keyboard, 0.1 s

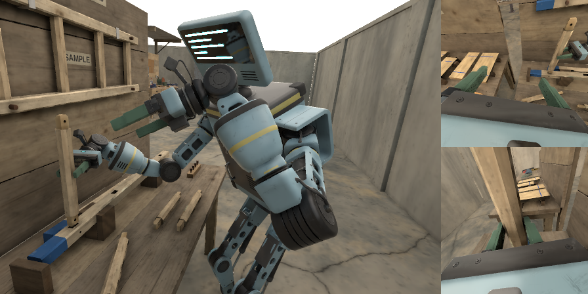R -464 322 737, 4 17 -99, -100 0 -4, 40. L -180 114 512, -88 46 -10, 7 33 94, 110. Base. Camera 620, 2 27 96, 100 -6 0

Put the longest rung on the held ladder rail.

R> f2 x39
